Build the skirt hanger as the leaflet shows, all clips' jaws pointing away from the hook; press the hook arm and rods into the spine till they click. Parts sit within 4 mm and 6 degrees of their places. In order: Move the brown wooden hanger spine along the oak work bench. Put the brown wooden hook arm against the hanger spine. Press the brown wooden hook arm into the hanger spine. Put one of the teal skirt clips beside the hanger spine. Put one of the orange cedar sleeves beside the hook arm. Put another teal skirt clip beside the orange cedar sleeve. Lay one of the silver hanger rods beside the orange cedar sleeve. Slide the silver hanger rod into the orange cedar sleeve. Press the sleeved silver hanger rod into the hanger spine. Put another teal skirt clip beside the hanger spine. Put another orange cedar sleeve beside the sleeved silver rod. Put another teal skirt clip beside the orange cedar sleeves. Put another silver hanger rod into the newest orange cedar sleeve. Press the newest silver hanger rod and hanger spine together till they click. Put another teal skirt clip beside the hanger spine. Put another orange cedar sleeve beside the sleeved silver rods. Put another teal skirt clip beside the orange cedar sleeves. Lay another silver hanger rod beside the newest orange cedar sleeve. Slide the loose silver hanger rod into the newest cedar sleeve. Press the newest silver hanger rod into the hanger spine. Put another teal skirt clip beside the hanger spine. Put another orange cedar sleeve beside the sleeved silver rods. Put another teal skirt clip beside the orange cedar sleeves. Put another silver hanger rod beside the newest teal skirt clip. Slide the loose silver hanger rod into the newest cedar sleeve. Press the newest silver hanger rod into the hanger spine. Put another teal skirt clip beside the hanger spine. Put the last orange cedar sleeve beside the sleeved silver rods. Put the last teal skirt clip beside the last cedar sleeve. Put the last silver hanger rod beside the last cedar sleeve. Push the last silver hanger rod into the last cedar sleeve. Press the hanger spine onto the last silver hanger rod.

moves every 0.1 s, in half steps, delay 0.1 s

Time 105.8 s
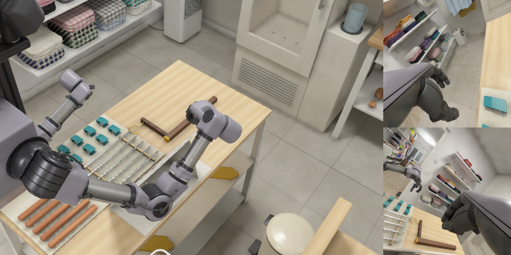C547 R513772516475587543455450574000t513542625i521553625m505551625r488541560l473538555e484773428 L395821591499600503511503401058t515490624i524417625m505417625r489460566l473463559e360799498

hold
R502502499
hold
L501500497
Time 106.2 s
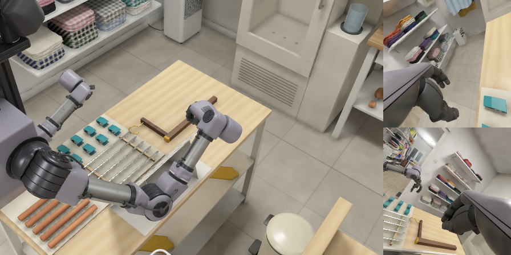C547 R513772516474587543455450574000t513542625i521553625m505551625r488541560l473538555e484773428 L395821591499600503511503401058t515490624i524417625m505417625r489460566l473463559e360799498

hold
L500500500
hold
Rt500503498 B502496500
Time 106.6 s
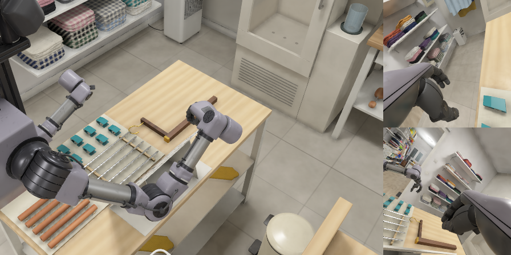C547 R513772516474587543455450574000t513542625i521553625m505551625r488541560l473538555e484773428 L395821591499600503511503401058t515490624i524417625m505417625r489460566l473463559e360799498

B506487500
B512476500
B517466500
L506500499500498500500 B521457500
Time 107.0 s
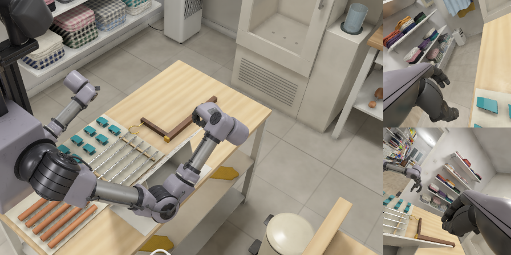C547 R520772514474587543455450574000t513541624i521553625m505551625r488541560l473538555e490773427 L402821589499600502511503401058t515490624i524417625m505417625r489460566l473463559e366799497

B525449500
B527445500
L502500499 B528443500
B528444500
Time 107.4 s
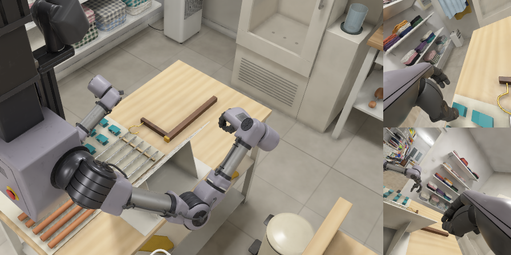C547 R545772508474587543455450574000t513541624i521552625m505551625r488541560l473538555e513773421 L428821584499600503512503401058t515490624i524417625m505417625r489460566l473463559e389799492

B527447500
B524452500
L496500502 B520459500
B516468500
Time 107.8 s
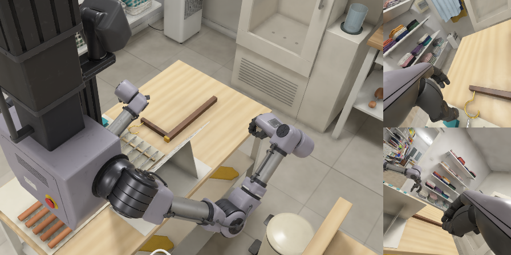C547 R570772503474587543455450574000t513541624i521552625m505551625r488541560l473538555e539773416 L453821578499600503512503401058t515490624i524417625m505417625r489460566l473463559e415799486

B511479500
B506489500
hold
Rt500504499
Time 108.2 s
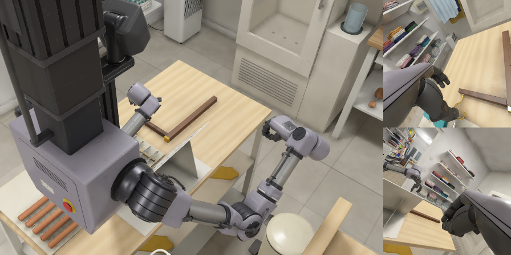C547 R579772501474587543455450574000t513541624i521552625m505551625r488541560l473538555e551773413 L462821576498600502512503401058t515490624i524417625m505417625r489460566l473463559e427799484

hold
hold
hold
hold
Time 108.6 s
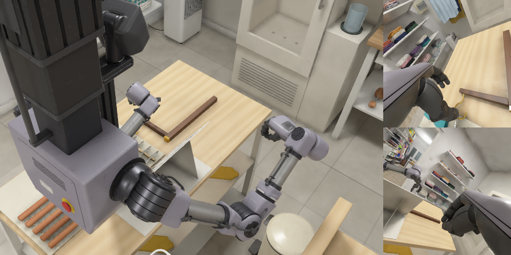C547 R579772501474587543455450574000t513542624i521552625m505551625r488541560l473538555e550773413 L461821576499600502512503401058t515490624i524417625m505417625r489460566l473463559e426799484

L493502499500498500500
L462510498500486500500
L427520494502472499500
L409526493503466501500
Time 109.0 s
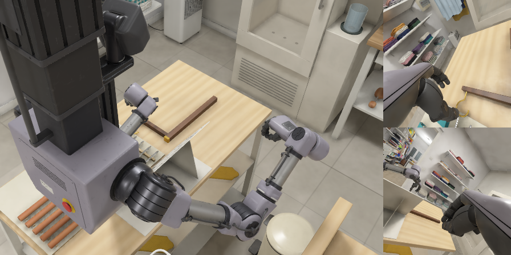C547 R579772501474587543455450574000t513542624i521552625m505551625r488541560l473538555e550773413 L456823576499600503520503402058t515490624i524417625m505417625r489460566l473463559e424799483

L408526491501464502500
L411524492500464500500
L412526494502466499500
L411526492501466502500
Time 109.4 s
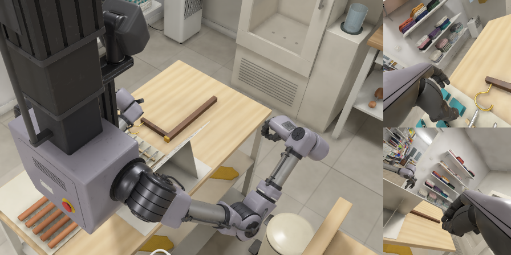C547 R579772501474587543455450574000t513542624i521552625m505551625r488541560l473538555e551773413 L435828574498600503545504411058t515490624i524417625m505417625r489460566l473463559e410803482

L411526492501464502500
L413526493503466501500
L411528492501466502500
L418534493500468500500
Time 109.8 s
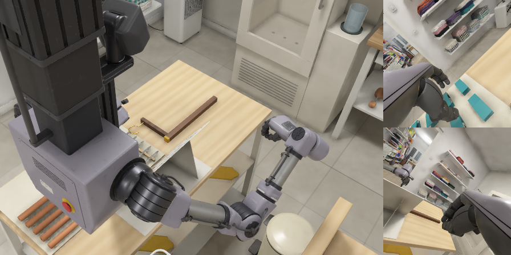C547 R579772501474587543455450574000t513542624i521552625m505551625r488541560l473538555e551773413 L415834572497600504567505426058t515490624i524417625m505417625r489460566l473463559e395804482

L429540495500472500500
L459528497501484502500
L487510499
hold
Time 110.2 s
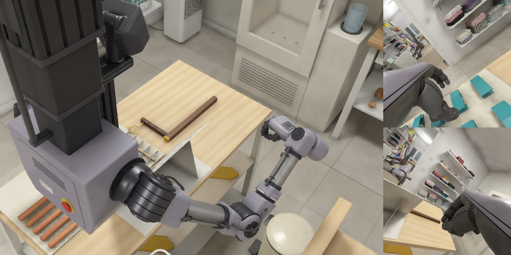C547 R579772501474587543455450574000t513542624i521552625m505551625r488541560l473538555e551773413 L403841571496600504578506438058t515490624i524417625m505417625r489460566l473463559e384802483

hold
hold
hold
hold
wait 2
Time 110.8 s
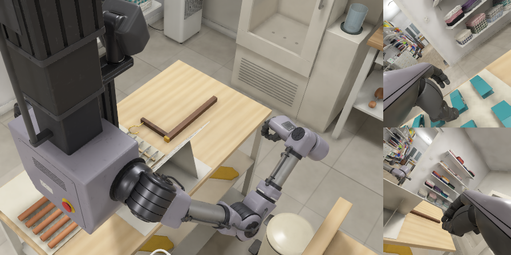C547 R579772501474587543455450574000t513542624i521552625m505551625r488541560l473538555e550773413 L403841571496600504578506438058t515490624i524417625m505417625r489460566l473463559e384802483

hold
L499520503499500498500
L499542503
L499548503
L500544500
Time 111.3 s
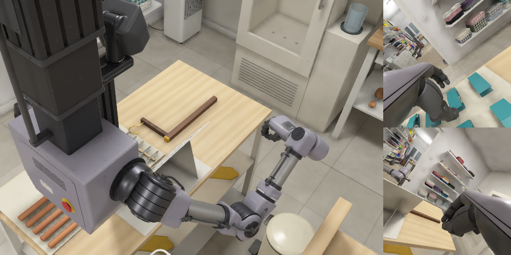C547 R579772501474587543455450574000t513542624i521552625m505551625r488541560l473538555e550773413 L403847571496600503578505438058t515490624i524417625m505417625r489460566l473463559e384802482

L500524500500500500500
hold
hold
L500500500
Lt500497500i500502500m500502500
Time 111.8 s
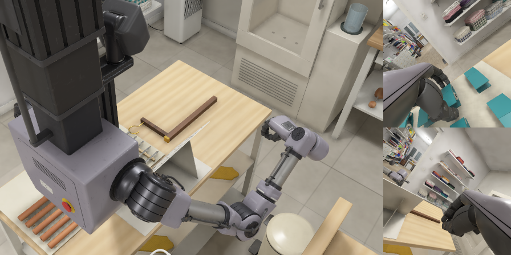C547 R579772501474587543455450574000t513542624i521552625m505551625r488541560l473538555e550773413 L403851571496600503578505438057t515489624i524417625m505417625r489460566l473463559e386803482

Lt500493500i499506500m500505500
hold
Li500505500m500505500
Lt500501500i500500501m500505500
Lt501500500m500501500
Lt501494500i500502500m500501500r500500499l500500499
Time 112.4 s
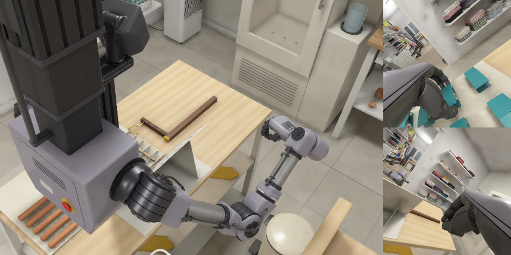C547 R579772501474587543455450574000t513542624i521552625m505551625r488541560l473538555e550773413 L403851571496600503578505438048t515485625i523422625m505422625r489460566l473463559e386803482

Lt501491499i500504499m500501499r500500497l500500497
L500494500t500491499i500504499m500503499
L500468500i500505499m500504499r500500497
L504442500500502500500m500505499r500500497l500500498
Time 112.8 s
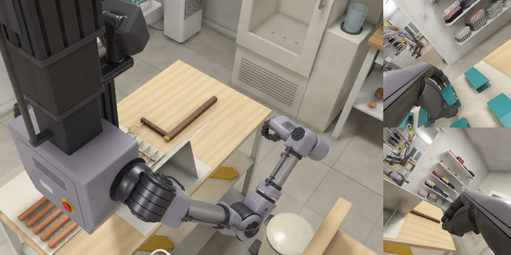C547 R579772501474587543455450574000t513542624i521552625m505551625r488541560l473538555e551773413 L403851571496600503578505438046t515483624i523422625m505421625r489460563l473463557e385803482

L526436504500512500500t500494499l500500498
L548450509500522500500r500500497l500500498
L562474511500530500500
L568492513498534501500r500499498l500499498
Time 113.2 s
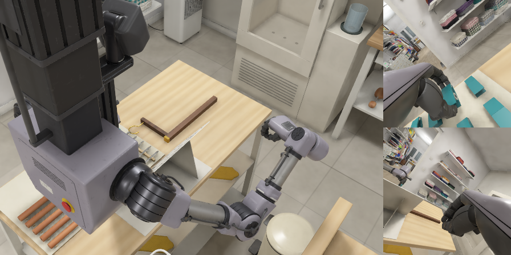C547 R579772501474587543455450574000t513542624i521552625m505551625r488541560l473538555e550773413 L408839572497600504572505431046t515483624i523422625m505422625r489460560l473463555e387803483

L568498515500534500500
L571500516500536500500
L568500513500536500500r500499499l500499499
L568500513501536497500
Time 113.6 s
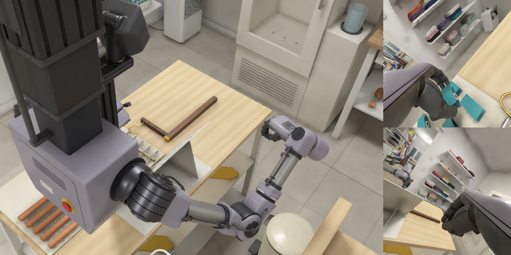C547 R579772501474587543455450574000t513542624i521552625m505551625r488541560l473538555e550773413 L424838576497600504552505414046t515483624i523422625m505422625r488459558l473462553e398804482

L568500515501536497500
L570500514500534500500
L570500514500534500500
L566500514501534497500
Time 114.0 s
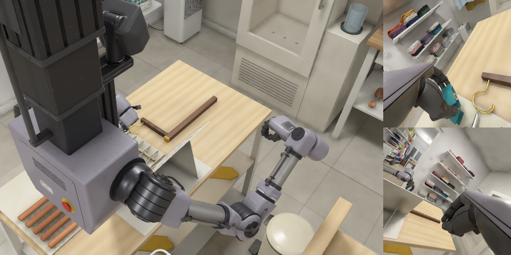C547 R579772501474587543455450574000t513542624i521552625m505551625r488541560l473538555e550773413 L439838579498600504527505404046t515483624i523422625m505422625r488458558l473461552e406803483

L536500508501520497500
L510500502500506500500
hold
hold
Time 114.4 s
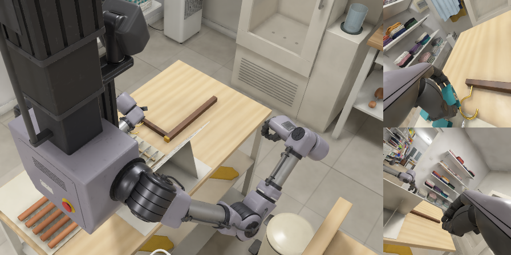C547 R579772501474587543455450574000t513542624i521552625m505551625r488541560l473538555e550773413 L448837581499600505511505401046t515483624i523422625m505422625r488458558l473461552e411802484

L500500500
hold
L514500502499508498500
L542500510501522497500
L561500514502530499500
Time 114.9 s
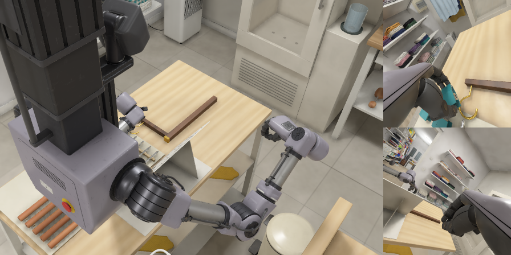C547 R579772501474587543455450574000t513542624i521552625m505551625r488541560l473538555e550773413 L449838581500600504508504400046t515483624i523422625m505422625r488458558l473461552e411802485

L568498515502534499500
L568498513502534499500
L565500512502534499500
L566500514501534497500
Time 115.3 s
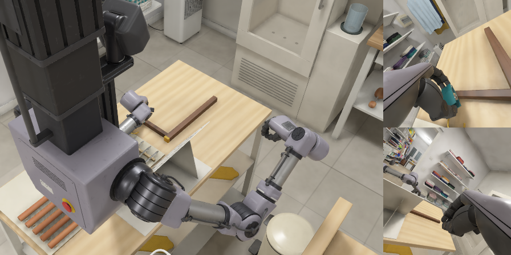C547 R579772501474587543455450574000t513542624i521552625m505551625r488541560l473538555e550773413 L463838585501600505484506401046t515483624i523422625m505422625r488458558l473461552e418800488

L566500514501534497500
L566500514502534499500
L568500513502534499500
L566504514501534497500
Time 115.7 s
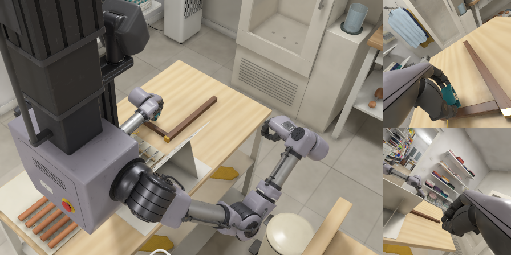C547 R579772501474587543455450574000t513542624i521552625m505551625r488541560l473538555e550773413 L480838588503600506456507410046t515483624i523422625m505422625r488458558l473461552e427795495

L564514515501532497500
L547534512502524499500
L527560506500514500500
L506558499
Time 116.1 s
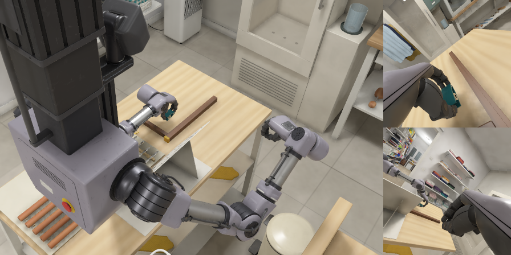C547 R579772501474587543455450574000t513542624i521552625m505551625r488541560l473538555e550773413 L492842591505600506439508421046t515483624i523422625m505422625r488458558l473461552e432790501

L499530498
L498506501
hold
hold
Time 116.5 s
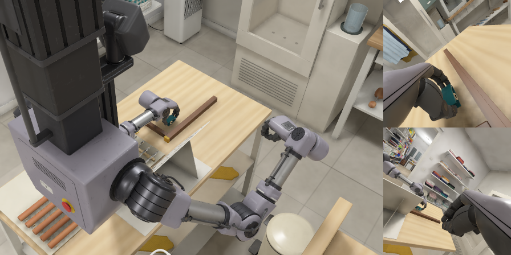C547 R579772501474587543455450574000t513542624i521552625m505551625r488541560l473538555e550773413 L493849591505600505437507422046t515483624i523422625m505422625r488458558l473461552e433789502

hold
hold
L500510500503502497500
L499520498504504494500
L499522498
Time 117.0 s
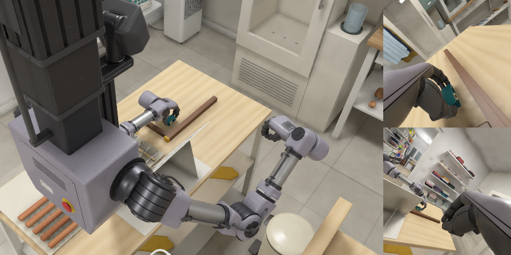C547 R579772501474587543455450574000t513542624i521552625m505551625r488541560l473538555e550773413 L493850591506600506437509423046t515483624i523422625m505422625r488458558l473461552e433789502

L500516500
hold
L500502500
hold
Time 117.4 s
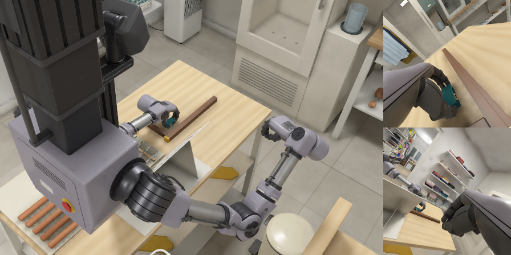C547 R579772501474587543455450574000t513542624i521552625m505551625r488541560l473538555e550773413 L493853591508599507436510424046t515483624i523422625m505422625r488458558l473461552e432789502

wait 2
Lt500497500i500502500m500502500
Lt500501500i500501500m500501500
Li500499500m500499500
Lt500501500
Lt500501500i500499500m500499500
Lt500502500i500498500m500498500
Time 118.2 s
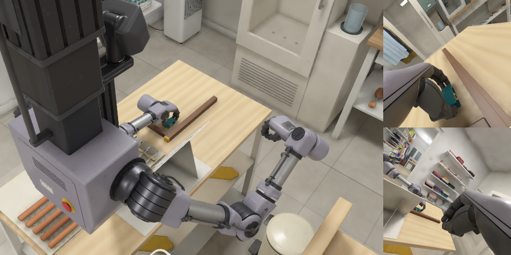C547 R579772501474587543455450574000t513542624i521552625m505551625r488541560l473538555e550773413 L493853591508599507436510423048t515484624i523421625m505421625r488458558l473461552e432789502

Lt500505500i500496500m500496500
Lt500506500
Lt500506500
Lt500506500
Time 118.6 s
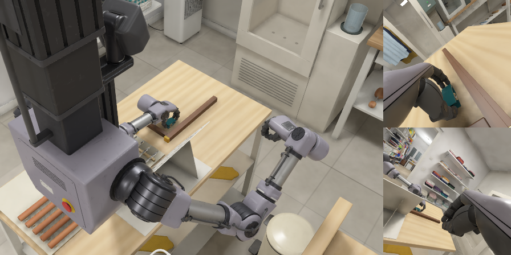C547 R579772501474587543455450574000t513542624i521552625m505551625r488541560l473538555e550773413 L493853591508599507436510423054t515486624i524418625m505418625r488458558l473461552e432789502

hold
hold
L499486498
L497458497
L488436492502496499500t500499500r500501503l500501503
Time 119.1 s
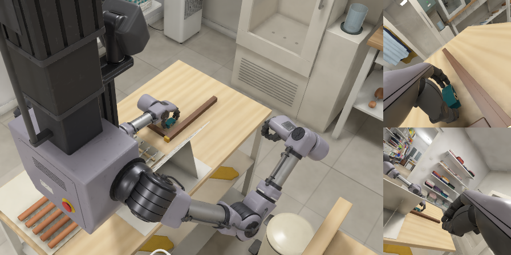C547 R579772501474587543455450574000t513542624i521552625m505551625r488541560l473538555e550773413 L492852591508599507436510423059t515492624i524417625m505417625r488458558l473461552e432790502

L470428483500488500500r500501505l500501505
L450446468498480501500t500498500r500502506
L430472457496472502500r500501505l500500504
L418494449496466500500
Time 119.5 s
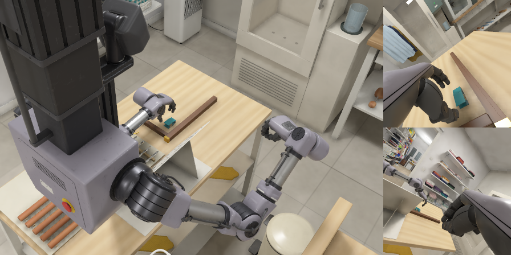C547 R579772501474587543455450574000t513542624i521552625m505551625r488541560l473538555e551773413 L486838587507599508443511418059t515491624i524417625m505417625r489459562l473462557e427795494

L415502448496464500500r500500502
L415502448496464502500l500500501
L416502450496464502500r500500501
L415502448496462502500
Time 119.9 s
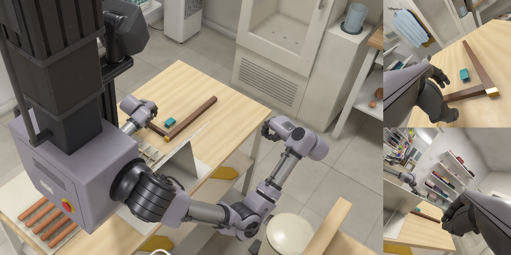C547 R579772501474587543455450574000t513542624i521552625m505551625r488541560l473538555e551773413 L466837574505600507470508405058t515490624i524417625m505417625r489460565l473462559e414803476

L415502448495464502500
L436500461496472502500
L468500482
hold
